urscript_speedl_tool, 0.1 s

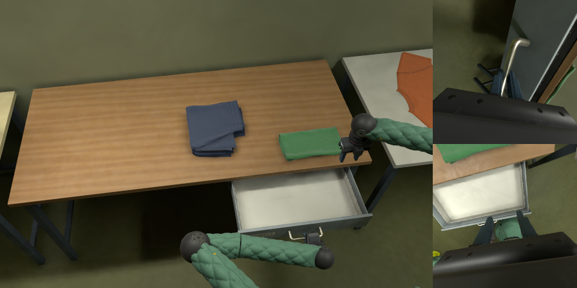R 518 1295 900, 0 100 0, 99 0 14, 50. L 369 1614 696, -10 70 71, -10 -71 69, 12. Base. Camera 1656, -1 80 60, 100 2 0

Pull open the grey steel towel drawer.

speedl(in_tool([0.000, 0.000, 0.000, 0.00, 0.00, 0.00]), a=5) # right
rq_move(140) # right
speedl(in_tool([0.003, -0.019, -0.020, 0.00, 0.00, 0.00]), a=5) # left
rq_move(254) # left
set_base([0.000, 0.000, 0.00])
